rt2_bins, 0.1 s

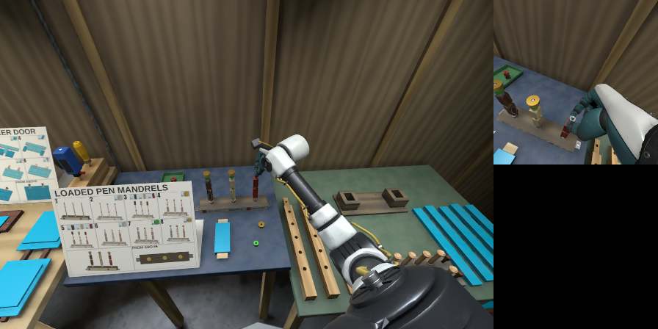R 540 -409 997, 19 33 -93, 87 -49 0, 2, tips 15 32 124, 16 55 126, 6 44 68, -10 41 61, -22 40 55. Base. Head -33 41. Camera 62 -52 1557, 63 -41 -66, -55 -84 0

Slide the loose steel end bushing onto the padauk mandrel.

0 128 128 128 128 128 128 255 128 128 128 128 128 128 128 128 128 128 128 128 128 128 128 128 128 128 128 128
